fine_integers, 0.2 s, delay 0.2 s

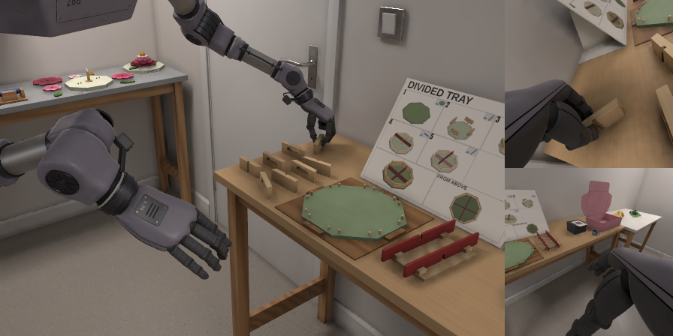R 379 -203 180, 0 50 -86, 100 0 0, 96, tips 15 -12 123, 26 105 124, 5 106 125, -16 106 122, -40 102 103. L 343 638 24, 0 0 -100, -100 -8 0, 9, tips 15 -35 124, 21 -59 125, 5 -59 125, -11 -40 64, -27 -37 58. Base. Camera 734 -735 610, -38 82 -43, 91 41 -1
37916,-20288,18034,-19247,-19200,-5165,9600,1501,-1207,12306,2592,10546,12443,500,10635,12531,-1610,10621,12173,-3973,10204,10317,34284,63777,2436,-23042,21344,0,866,1474,-3534,12445,2148,-5887,12541,500,-5914,12515,-1136,-4017,6384,-2704,-3740,5763,0,0,0

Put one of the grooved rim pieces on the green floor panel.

37918,-20304,18047,-19248,-19203,-5164,9600,1499,-1201,12307,2591,10539,12445,500,10631,12533,-1610,10615,12175,-3972,10200,10320,34291,63777,2783,-23048,21340,-7,0,1785,-5862,11484,2049,-4648,12098,500,-4983,12060,-1140,-4022,5889,-2705,-3741,5478,-13,1,-1
